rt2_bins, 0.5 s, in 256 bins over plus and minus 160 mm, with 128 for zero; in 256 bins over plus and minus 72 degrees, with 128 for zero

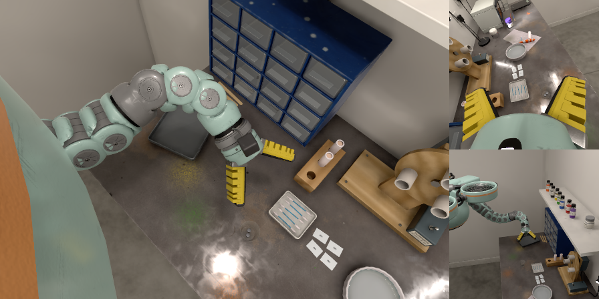R 321 -499 231, -62 -58 -53, -63 77 -10, 87. Camera 171 -402 699, 42 -4 -91, -1 -100 4

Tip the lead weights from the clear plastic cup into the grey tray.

0 120 151 105 128 140 139 1
